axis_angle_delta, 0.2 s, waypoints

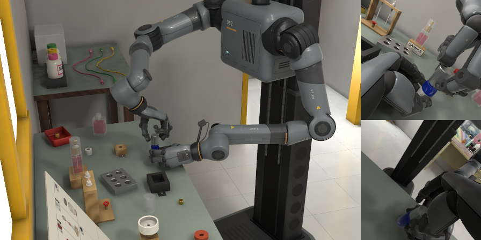R 488 12 89, -1 0 -100, -99 11 1, 33, tips 17 22 123, 26 72 125, 6 71 125, -13 41 66. L 492 26 35, 24 -91 -33, -97 -26 -1, 19, tips 17 -25 123, 25 -61 125, 6 -60 124, -14 -43 56. Base. Camera 1180 1387 884, -45 -78 -43, -86 51 -1

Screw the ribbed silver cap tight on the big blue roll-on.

right position: 0.0 -0.1 0.1; rotation: -0.19 0.01 0.98 3.8; gripper: 3.2; thumb: 0.0 0.0 0.0; index: 0.0 0.0 0.0; middle: 0.0 0.0 0.0; ring: 0.0 0.0 -0.1
left position: -0.1 0.0 -0.2; rotation: 0.72 0.70 -0.02 0.9; gripper: 0.4; thumb: 0.7 -4.5 -2.2; index: -0.2 2.9 -1.4; middle: 0.0 1.9 -0.9; ring: 0.0 0.1 0.0
base: 0.0 0.0 0.1
